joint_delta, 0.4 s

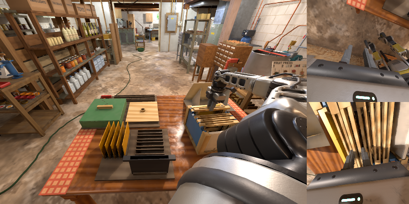R joints 113 101 -125 63 -88 77 -88, 229 -703 211, 0 0 -100, -77 63 0, 21. L joints 96 50 -92 112 -85 91 23, 410 190 329, 0 0 -100, -63 -77 0, 34. Torso joints 468. Base. Head -46 36. Camera 101 -63 646, 57 -58 -58, -72 -70 0

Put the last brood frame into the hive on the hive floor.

R485480439481551439490479 B500500500
